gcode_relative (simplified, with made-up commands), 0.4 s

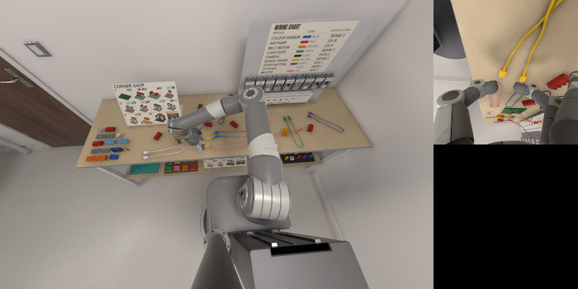R 483 212 59, 12 -43 -90, 99 14 6, 28, tips 0 -26 158, 30 124 157, 0 24 160, -30 125 157. Base. Head -4 62. Camera 4 153 923, 47 -3 -88, -7 -100 0

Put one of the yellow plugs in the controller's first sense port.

G91 G1 X2.1 Y-14.3 Z-43.8 A-0.3 B-0.3 C1.2 S27.3
